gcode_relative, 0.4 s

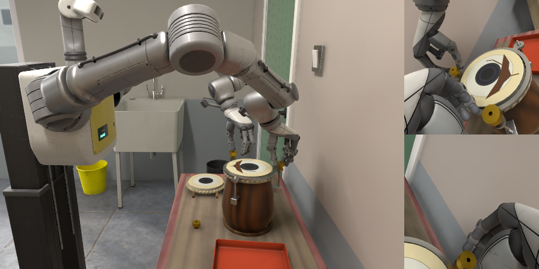R 693 -23 239, 0 0 -100, 87 50 0, 21, tips 15 31 134, 25 70 135, 7 68 135, -11 47 60. L 567 89 241, 0 0 -100, -72 69 0, 35, tips 14 -25 134, 26 -76 135, 7 -76 135, -11 -43 71. Base. Camera 480 -928 595, -4 96 -28, 100 4 -1

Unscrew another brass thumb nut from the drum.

T1 G91 G1 X-0.5 Y0.2 Z0.0 A0.0 B0.1 C-0.6 S22.0
T1 M100 (thumb) 3.1 -10.0 2.2
T1 M100 (index) -0.3 5.0 1.4
T1 M100 (middle) 0.0 3.9 2.0
T2 G91 G1 X-21.3 Y-21.9 Z1.2 A0.0 B0.1 C-0.5 S31.0
T2 M100 (thumb) 0.6 -2.4 -0.3
T2 M100 (index) 0.1 3.6 0.2
T2 M100 (middle) -0.2 1.9 -0.3
